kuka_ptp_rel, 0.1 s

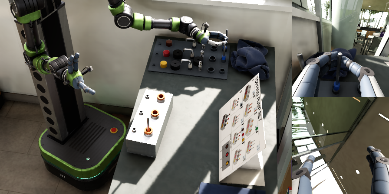R joints 21 -18 142 3 -30 -3, 491 -373 509, 68 -24 69, -65 24 72, 126, tips 0 -75 146, 12 74 147, -12 74 147. L joints 37 13 69 89 -56 -1, 680 509 148, 93 35 -12, 35 -94 0, 4, tips 0 9 145, 12 -12 146, -12 -12 147. Torso joints 671. Base. Camera 1338 -1191 1551, -40 58 -71, 84 55 -3

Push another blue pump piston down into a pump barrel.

L: PTP_REL {A1 -1.51, A2 -1.99, A3 4.30, A4 -1.98, A5 0.21, A6 2.71}
L: GRIP(0.0)
